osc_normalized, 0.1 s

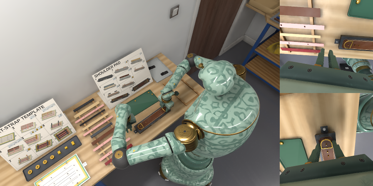R 333 -1 39, 0 0 -100, -99 11 0, 39. L 393 308 99, -17 6 -98, -34 -94 1, 14. Base. Camera -10 605 1277, 38 -40 -84, -75 -67 -3

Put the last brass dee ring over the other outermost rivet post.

[0.000, 0.000, 0.000, 0.000, 0.000, 0.000, 0.02, 0.000, 0.000, 0.000, 0.000, 0.000, 0.000, 0.74, 0.000, 0.000, 0.000]
